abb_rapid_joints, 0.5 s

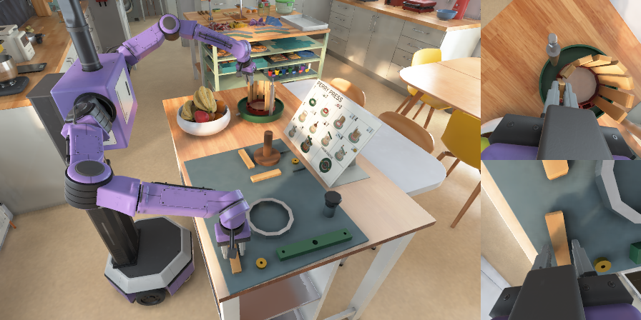R joints 109 82 51 84 -60 -84 -68, 453 -558 928, 0 0 -100, 100 3 0, 41. L joints 120 23 30 62 -44 -70 90, 689 348 1067, 27 28 -92, 73 -68 0, 11. Torso joints 828. Base. Camera 401 -1021 1674, 13 76 -64, 98 -18 -1
T_ROB_R: MoveAbsJ [109.0,81.6,50.9,83.6,-60.5,-83.5,-67.5], vmax, fine, tool0;
T_ROB_R: g_MoveTo 41.0;
T_ROB_L: MoveAbsJ [120.2,23.4,30.3,62.2,-44.2,-70.0,90.4], vmax, fine, tool0;
T_ROB_L: g_MoveTo 11.0;
Set_torso [828.1];
Set_base [0.0,0.0,0.0];

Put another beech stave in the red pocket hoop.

T_ROB_R: MoveAbsJ [108.5,81.4,50.6,83.3,-60.8,-82.2,-68.0], vmax, fine, tool0;
T_ROB_L: MoveAbsJ [118.8,23.8,31.2,61.9,-45.5,-69.5,90.7], vmax, fine, tool0;
T_ROB_L: g_MoveTo 0.0;
Set_torso [827.2];
